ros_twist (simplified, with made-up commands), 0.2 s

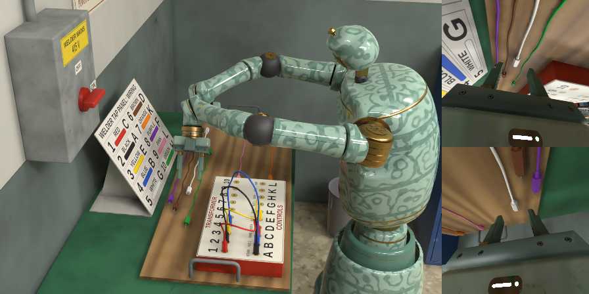R 647 -192 62, 0 -58 -81, 100 0 0, 52. L 647 184 62, 0 51 -86, -100 -1 -1, 52. Base. Camera 374 1678 993, 10 -87 -48, -99 -12 1

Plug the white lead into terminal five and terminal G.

right_twist: {linear: {x: 0.002, y: -0.004, z: -0.013}, angular: {x: -0.06, y: 0.04, z: 0.00}}
right_gripper: {position: 0.052}
left_twist: {linear: {x: 0.004, y: 0.000, z: -0.012}, angular: {x: 0.05, y: 0.04, z: -0.03}}
left_gripper: {position: 0.052}
cmd_vel: {linear: {x: 0.000, y: 0.000}, angular: {z: 0.00}}
